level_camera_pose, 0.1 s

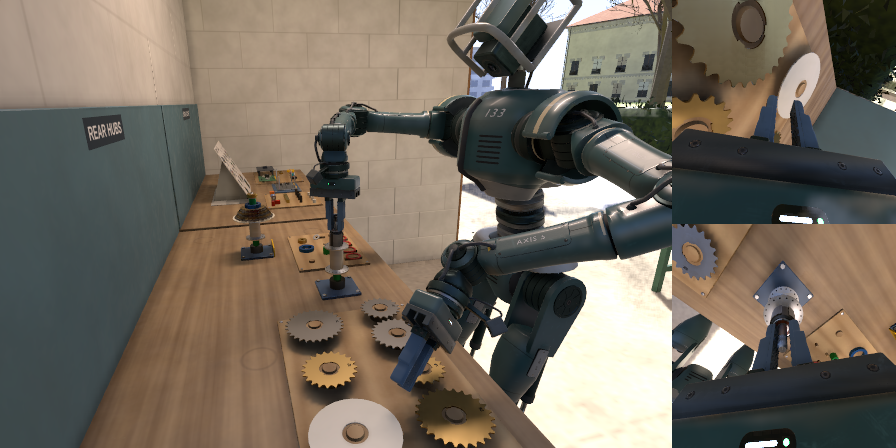R -7 289 910, 0 100 0, -94 0 33, 15. L 92 393 484, -55 65 -53, -47 -76 -44, 18. Base. Camera 453, -1 30 95, 100 2 0
R498572478500600500406500533015 L523598371445565447453424456018 B500500500

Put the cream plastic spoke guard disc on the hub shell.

R498576478500600500406500533014 L523598371445565447453424455018
